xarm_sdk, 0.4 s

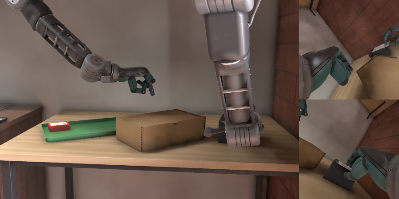R 292 -191 858, 74 28 -61, 59 17 79, 23, tips 15 28 125, 23 66 126, 6 66 125, -10 40 66. L 280 119 927, 52 -32 -79, -65 46 -61, 0, tips 21 -44 80, 18 -47 124, 6 -44 74, -10 -40 66. Base. Camera -621 -518 1095, 80 57 -17, 58 -81 0
right.set_servo_cartesian([292.5, -190.9, 857.8, 127.9, -2.3, 108.7])
right.set_gripper_position(207)
right.move_thumb(15.2, 27.7, 124.7)
right.move_index(23.3, 66.0, 125.7)
right.move_middle(6.4, 66.2, 125.5)
right.move_ring(-9.9, 40.0, 66.0)
left.set_servo_cartesian([280.1, 119.4, 926.9, -142.4, 1.7, -124.2])
left.set_gripper_position(0)
left.move_thumb(20.9, -43.9, 80.3)
left.move_index(17.7, -47.3, 124.4)
left.move_middle(6.1, -43.5, 74.3)
left.move_ring(-10.3, -39.8, 66.4)
base.move(0.0, 0.0, 0.0)

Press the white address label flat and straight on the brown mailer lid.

right.set_servo_cartesian([303.2, -188.1, 858.4, 128.0, -2.3, 108.7])
right.move_thumb(15.2, 27.5, 124.7)
right.move_ring(-9.9, 40.0, 65.4)
left.set_servo_cartesian([280.1, 119.3, 926.8, -142.4, 1.7, -124.2])
left.move_thumb(20.9, -44.3, 80.8)
left.move_index(17.3, -47.9, 124.2)
left.move_middle(6.1, -43.5, 74.2)
left.move_ring(-10.3, -39.9, 66.6)
